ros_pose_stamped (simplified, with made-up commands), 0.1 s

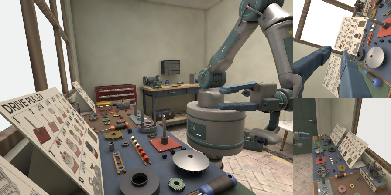R 396 336 200, 92 -39 0, 0 -2 -100, 31. Base. Camera 789 606 300, -44 -88 -16, -89 46 -5
pose: {position: {x: 0.3961, y: 0.3363, z: 0.1997}, orientation: {x: -0.396, y: 0.585, z: -0.593, w: 0.387}}
gripper: {position: 0.0312}
base: {forward: 0.0000, left: 0.0000, turn_left: 0.000}

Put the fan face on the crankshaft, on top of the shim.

pose: {position: {x: 0.3923, y: 0.3457, z: 0.1444}, orientation: {x: -0.396, y: 0.583, z: -0.590, w: 0.393}}
base: {forward: 0.0001, left: -0.0001, turn_left: 0.000}
